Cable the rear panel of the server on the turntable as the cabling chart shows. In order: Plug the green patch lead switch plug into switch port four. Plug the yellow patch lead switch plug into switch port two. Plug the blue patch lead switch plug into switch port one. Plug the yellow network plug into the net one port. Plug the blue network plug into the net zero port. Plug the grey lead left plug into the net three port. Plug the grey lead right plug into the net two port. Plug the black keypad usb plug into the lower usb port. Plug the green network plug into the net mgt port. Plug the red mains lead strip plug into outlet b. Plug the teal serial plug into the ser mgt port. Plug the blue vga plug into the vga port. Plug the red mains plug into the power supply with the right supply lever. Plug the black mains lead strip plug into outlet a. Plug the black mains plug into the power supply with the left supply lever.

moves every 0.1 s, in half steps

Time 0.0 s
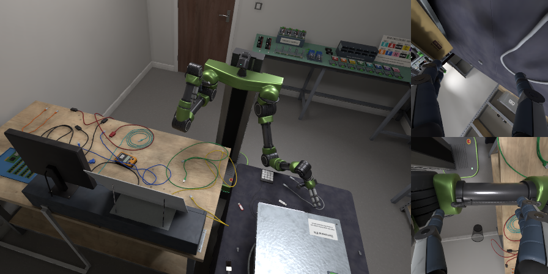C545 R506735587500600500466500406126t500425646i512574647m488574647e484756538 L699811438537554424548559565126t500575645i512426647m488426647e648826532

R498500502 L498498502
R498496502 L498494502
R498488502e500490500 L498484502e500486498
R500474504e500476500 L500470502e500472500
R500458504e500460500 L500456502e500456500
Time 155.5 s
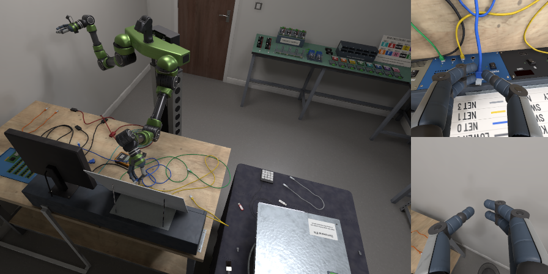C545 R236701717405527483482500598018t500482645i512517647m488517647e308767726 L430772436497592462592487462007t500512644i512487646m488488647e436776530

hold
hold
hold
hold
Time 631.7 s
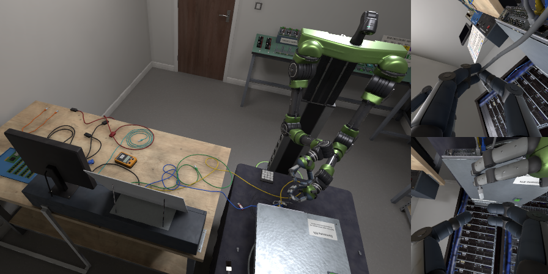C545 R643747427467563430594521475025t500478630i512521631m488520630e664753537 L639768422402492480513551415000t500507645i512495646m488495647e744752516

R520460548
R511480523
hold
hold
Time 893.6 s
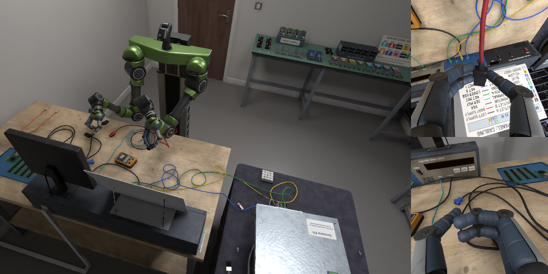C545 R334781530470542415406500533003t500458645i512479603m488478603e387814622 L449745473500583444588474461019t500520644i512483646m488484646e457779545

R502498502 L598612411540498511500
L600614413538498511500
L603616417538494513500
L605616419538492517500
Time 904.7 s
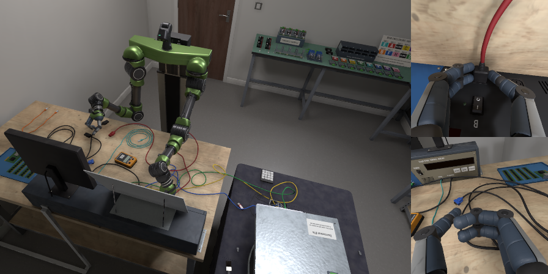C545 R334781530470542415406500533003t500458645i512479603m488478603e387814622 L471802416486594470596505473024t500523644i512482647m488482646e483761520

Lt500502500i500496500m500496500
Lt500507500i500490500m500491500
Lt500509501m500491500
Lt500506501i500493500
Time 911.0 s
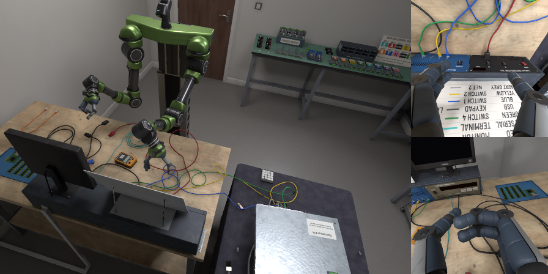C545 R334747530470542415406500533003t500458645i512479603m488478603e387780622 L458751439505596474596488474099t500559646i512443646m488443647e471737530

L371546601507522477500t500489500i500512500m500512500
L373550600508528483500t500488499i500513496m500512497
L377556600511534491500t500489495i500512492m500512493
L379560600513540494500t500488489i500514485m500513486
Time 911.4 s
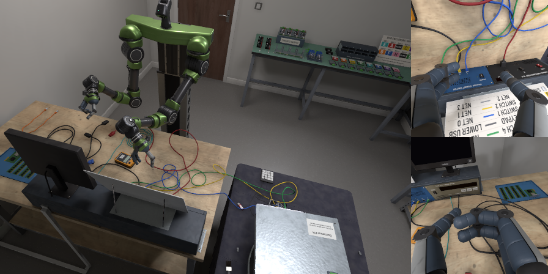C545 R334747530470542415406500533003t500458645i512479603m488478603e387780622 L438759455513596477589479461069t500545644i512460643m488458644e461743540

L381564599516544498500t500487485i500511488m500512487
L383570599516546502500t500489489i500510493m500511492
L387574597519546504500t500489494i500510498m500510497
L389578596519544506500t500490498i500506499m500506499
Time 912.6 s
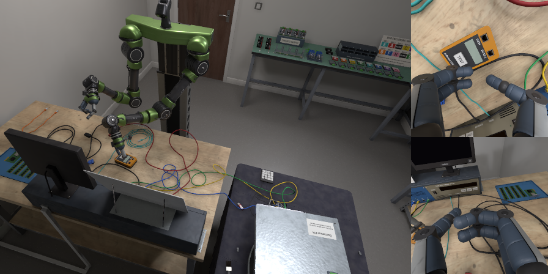C545 R334747530470542415406500533003t500458645i512479603m488478603e387780622 L397788489503600496559494419020t500519628i512482630m488481630e450751559

L502498502502500500500
hold
hold
hold
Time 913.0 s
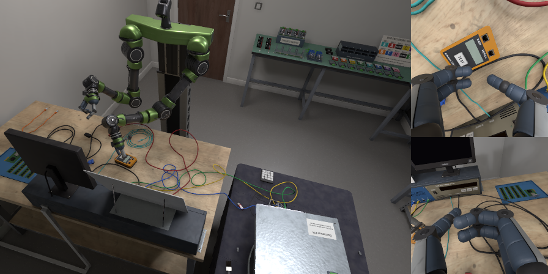C545 R334747530470542415406500533003t500458645i512479603m488478603e387780622 L397788489504600496559495419023t500521629i512480631m488480631e450751559

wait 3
L504500501
hold
hold
B497500500
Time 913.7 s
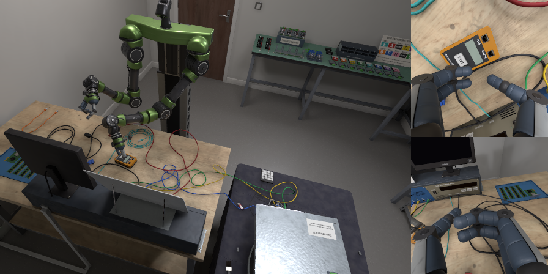C545 R334747530470542415406500533003t500458645i512479603m488478603e387780622 L397789489504600497559495419023t500521629i512480631m488480631e450751559

B487500500
B473500499
B460500499
B450501498
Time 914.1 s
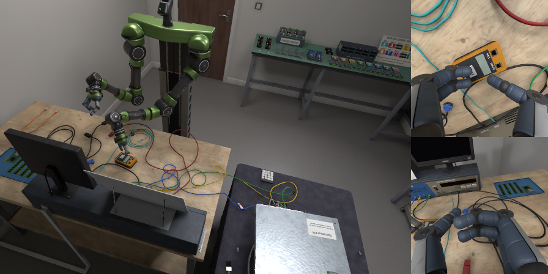C545 R336747543470543415406500534003t500458645i512479603m488478603e390780632 L400789501504600497559495419023t500521629i512480631m488480631e453751569

B442501498
R504498501 B439501498
B439500498
B443500498
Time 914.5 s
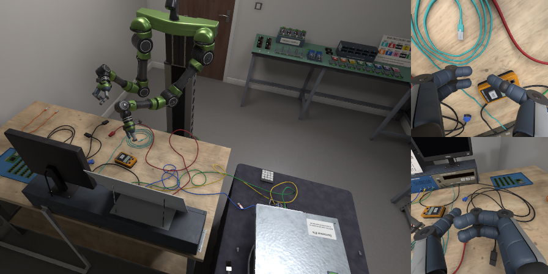C545 R343747569469542415406500534003t500458645i512479603m488478603e396780657 L405788527503600496558495419023t500521629i512480631m488480631e459751593

L501500496 B449500499
B459500499
B471500499
B485500499
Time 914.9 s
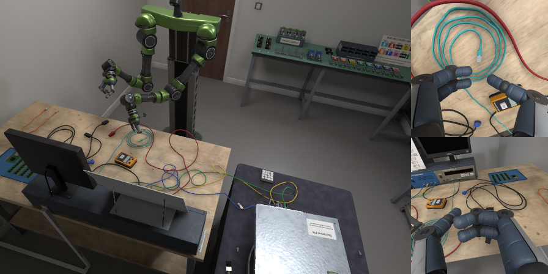C545 R347746586469542415406500534003t500458645i512479603m488478603e400780674 L409788543503600496558495419023t500521629i512480631m488480631e463750611

hold
hold
hold
hold
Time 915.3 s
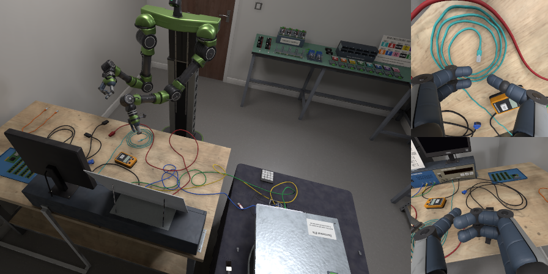C545 R346747584469543415406500535003t500458645i512479603m488478603e400780675 L409789541504600497558495419023t500521629i512480631m488480631e463751612

hold
hold
hold
hold
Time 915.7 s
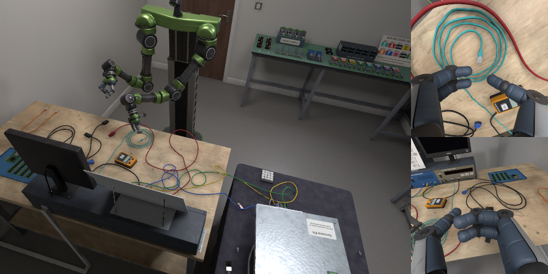C545 R346747585469542415406500535003t500458645i512479603m488478603e401780676 L409788543503600496558495419023t500521629i512480631m488480631e463751612

hold
hold
hold
hold
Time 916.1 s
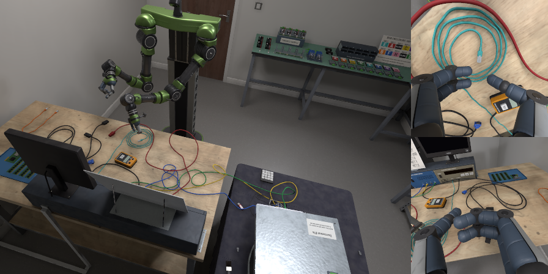C545 R346747585469542415406500535003t500458645i512479603m488478603e401780676 L409789542504600496558495419023t500521629i512480631m488480631e463751612

L502502500
L502508498
L501514496
L502516498
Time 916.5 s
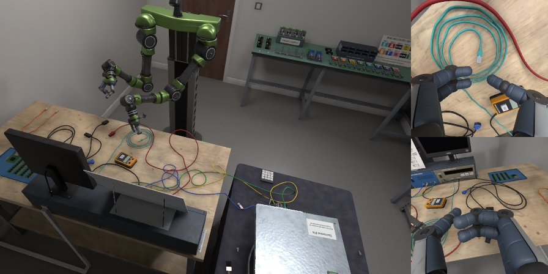C545 R346747585469542415406500535003t500458645i512479603m488478603e401780676 L409790542504600497558495419023t500521629i512480631m488480631e463751612

L502518498
L502518498
L504520498498500502500
L503520496
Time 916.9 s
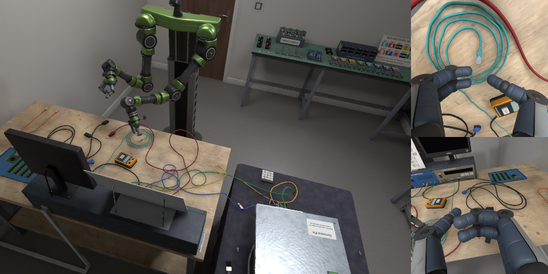C545 R346747585469542415406500535003t500458645i512479603m488478603e401780676 L409793541503600496558495419023t500521629i512480631m488480631e463751612

L504518498
L502512498
hold
hold
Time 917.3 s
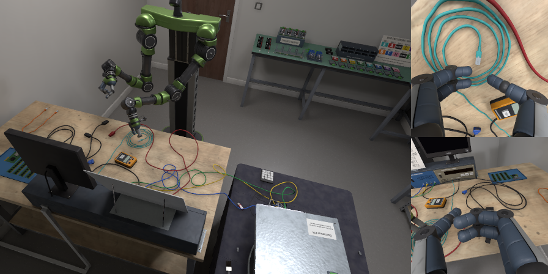C545 R346747585469542415406500535003t500458645i512479603m488478603e401780676 L409795541503600496558495419023t500521629i512480631m488480631e464751612

hold
L507518505500502500500
L511540509500504500500
L516558512500506500500
L516564512
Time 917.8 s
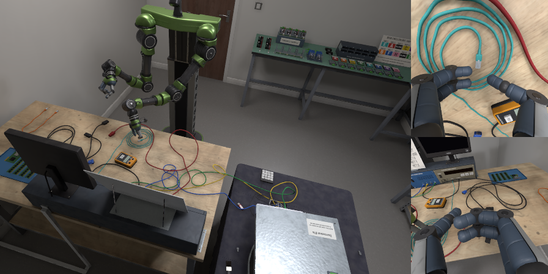C545 R346747585469542415406500535003t500458645i512479603m488478603e401780676 L410800542503600496557495418023t500521629i512480631m488480631e465753613

L513556508
L509544505
L504534503
L504526503
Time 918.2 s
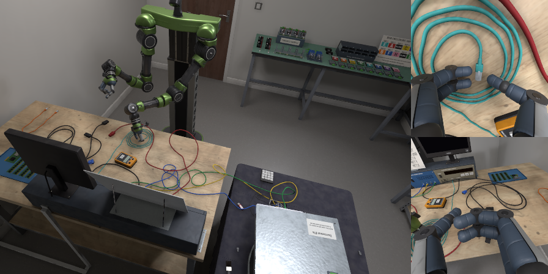C545 R346747585469542415406500535003t500458645i512479603m488478603e401780676 L411808542503600496556495417023t500521629i512480631m488480631e467755614

L502518502
L502512502
hold
L502504502
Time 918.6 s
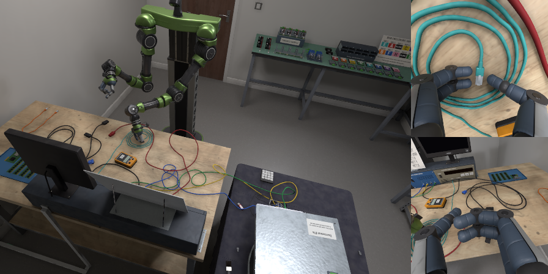C545 R346747585469542415406500535003t500458645i512479603m488478603e401780676 L411811543503600496556495417023t500521629i512480630m488480630e467755614

hold
hold
Lt500496500i500504500m500504500
Lt500495500
Li500504500m500504500
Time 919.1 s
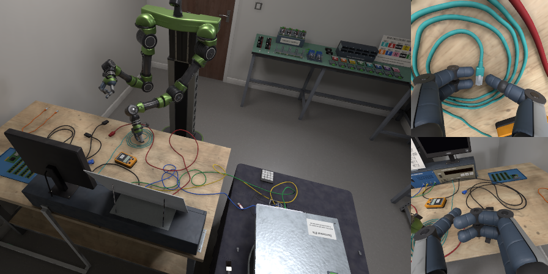C545 R346747585469542415406500535003t500458645i512479603m488478603e401780676 L411811543503600496556495417016t500517629i512484630m488483630e467755614

Lt500496501i500504501m500504501
Lt500496501i500504501m500504501
Lt500496501i500504501m500504501
Li500501500m500505500
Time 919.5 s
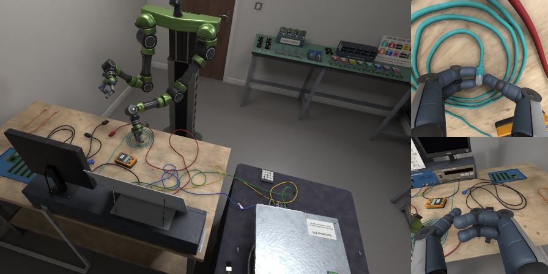C545 R346747585469542415406500535003t500458645i512479603m488478603e401780676 L411811542503600495556495417010t500514630i512487631m488487631e467755614

Lt500498499i500502499m500502499
Lt500493495i500506497m500505497
Lt500488492i500509495m500508495
Lt500487492i500510495m500509495
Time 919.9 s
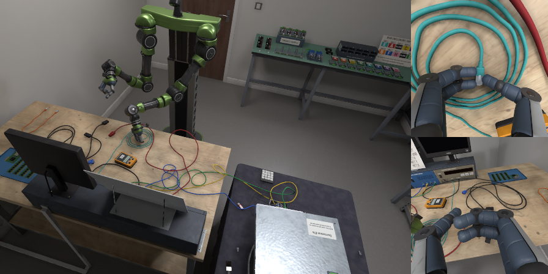C545 R346747585469542415406500535003t500458645i512479603m488478603e401780676 L411811543503600496556495417007t500512628i512487630m488489630e467755614

hold
Lt500489493
Li500510495
hold
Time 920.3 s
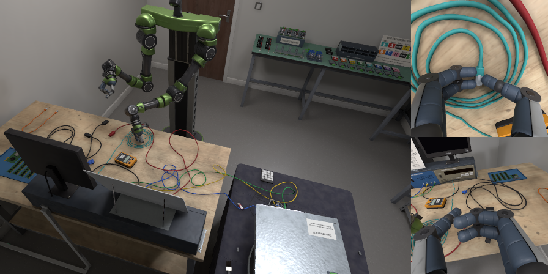C545 R346747585469542415406500535003t500458645i512479603m488478603e401780676 L411811543503600496556495417007t500512628i512487630m488488630e467755614

hold
L489476493
L474450483
L458418473
L454400469500500504500t500493497i500508497m500506497
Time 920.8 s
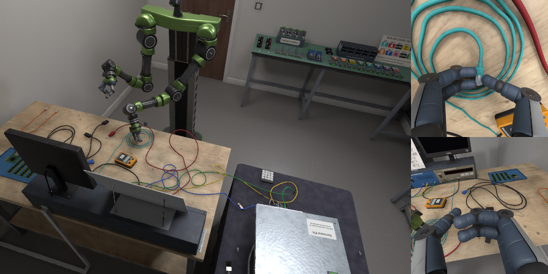C545 R346747585469542415406500535003t500458645i512479603m488478603e401780676 L407805540503600496556495417007t500512628i512487630m488489630e464751612

R502498502 L460392473511494523500
L471392479522486546500i500508496
L482398486524482566500
L487408492518482578500t500491495i500509495m500507497
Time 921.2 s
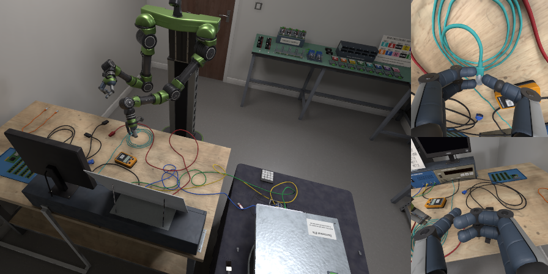C545 R346747585469542415406500535003t500458645i512479603m488478603e401780676 L401789537484599503560512421007t500512628i512487631m488489630e463746606

L486418498505482588500t500490494i500510494m500508496
L480424502495480591500t500489493i500511493m500509495
L478428505485478594500
L481430506479474593500i500511494
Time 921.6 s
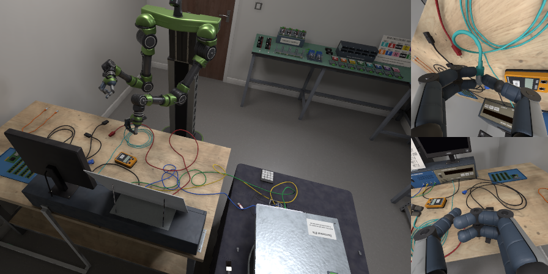C545 R346747585469542415406500534003t500458645i512479603m488478603e401780676 L397778536446584501556537426006t500512628i512487630m488489630e475757609

L487430510477470592500t500490494
L495428511475468592500
L506424515475466592500
L515418520475468592500
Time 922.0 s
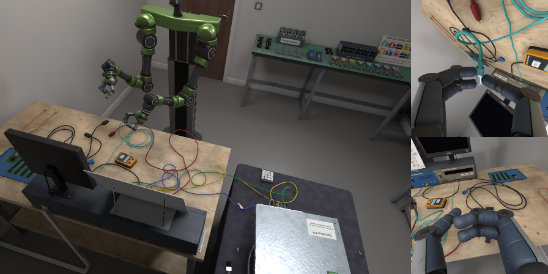C545 R346747585469542415406500534003t500458645i512479603m488478603e400780676 L394765536412542478544554428006t500512628i512487630m488489630e487769620

L527412527477470593500
L539410536477474593500
L552408544476478596500
L559412553475484594500
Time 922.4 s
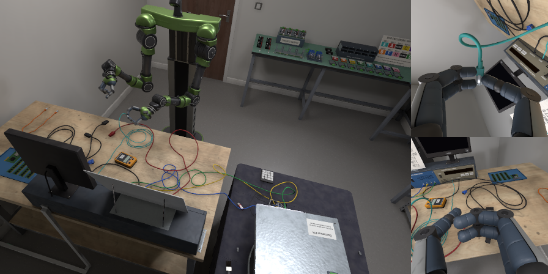C545 R346747585469542415406500535003t500458645i512479603m488478603e400780676 L398750540408492461526563427006t500512628i512487630m488489630e499777634

L557426553478492579500
L544446549481498561500
L528468533487500538500
hold
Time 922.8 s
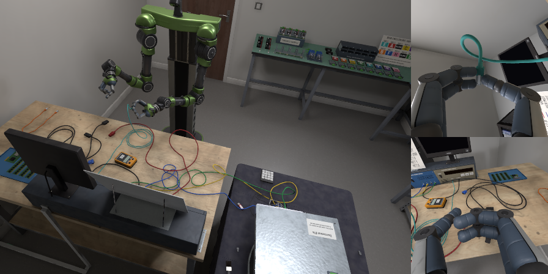C545 R346747585469542415406500535003t500458645i512479603m488478603e400780676 L406739547419456461506561421006t500512628i512487630m488489630e507779644

Lt500494497i500509495m500506496
Lt500494498m500506497
hold
Lt500493497i500508495
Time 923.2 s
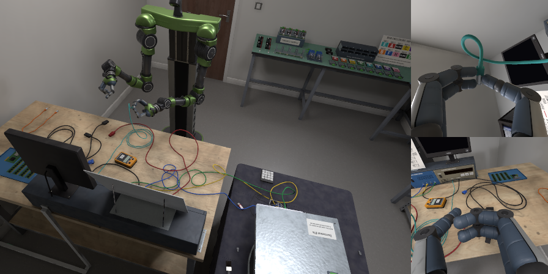C545 R346747585469542415406500535003t500458645i512479603m488478603e400780676 L407739548421453461504560420007t500513629i512488630m488489630e507780644

hold
hold
hold
hold
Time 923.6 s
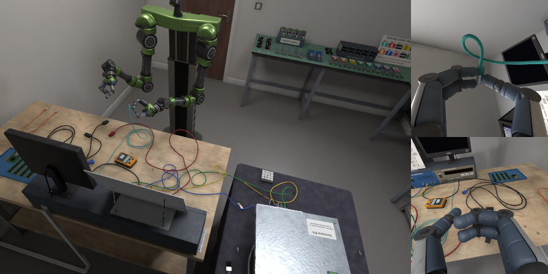C545 R346747585469542415406500535003t500458645i512479603m488478603e400780676 L407739548421453461504560420007t500513629i512488630m488489630e507780644

hold
hold
B500501500
B500504500
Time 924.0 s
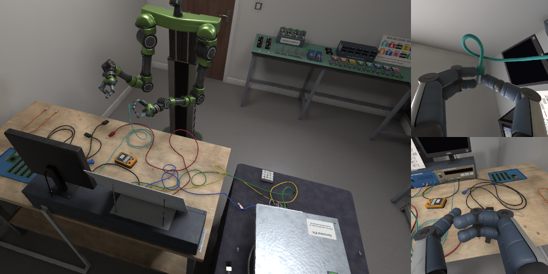C545 R346747585469542415406500535003t500458645i512479603m488478603e401780676 L407739548421453461504559420007t500513629i512488630m488489630e507780644

B501508500
B502513500
B503518500
B503524500
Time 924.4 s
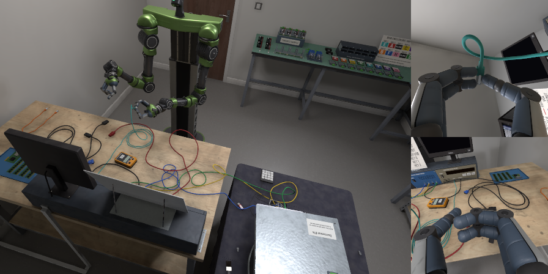C545 R350747584469542415406500534003t500458645i512479603m488478603e405780674 L410739547421453461504559420007t500513629i512488630m488489630e512780642

B504528500
B504532500
B505536500
B505541500
